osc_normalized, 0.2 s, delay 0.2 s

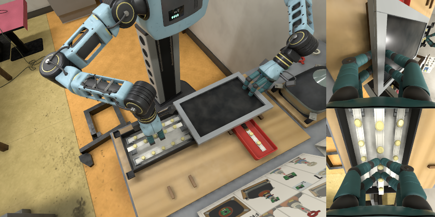R 398 -359 848, 5 -1 -100, 98 -17 5, 0, tips 19 -8 130, 19 7 130, -19 8 130, -19 -7 131. L 469 51 841, -12 -65 -75, -13 -74 66, 13, tips 19 14 128, 19 -14 129, -19 -15 129, -19 13 127. Base. Camera 655 -426 1423, -49 23 -84, 57 82 -10

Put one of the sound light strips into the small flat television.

[-0.001, 0.039, -0.071, 0.001, 0.002, -0.014, 1.00, 0.000, 0.000, 0.000, 0.000, 0.000, 0.000, 0.000, 0.000, 0.000, 0.000, 0.000, 0.000, 0.000, 0.000, 0.000, 0.000, 0.000, 0.000, 1.00, 0.000, 0.000, 0.000, 0.000, 0.000, 0.000, 0.000, 0.000, 0.000, 0.000, 0.000, 0.000, 0.000, 0.000, 0.000]
